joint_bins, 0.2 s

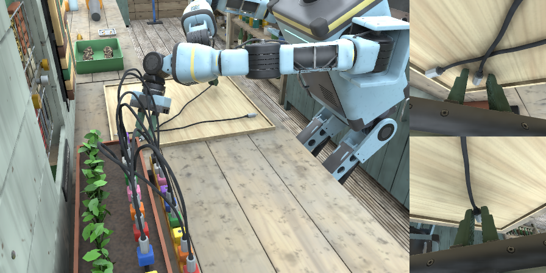R joints 136 17 -112 95 -62 99 28, 429 -123 47, -36 -36 -86, 70 -72 1, 13. L joints 123 2 -107 43 -107 81 -87, 730 145 21, 33 38 -86, -75 66 0, 30. Torso joints 350. Base. Camera 822 1091 577, -24 -82 -52, -96 29 0

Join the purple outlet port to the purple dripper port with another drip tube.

128 128 128 128 128 128 128 0 128 128 128 127 128 128 128 70 128 128 128 128
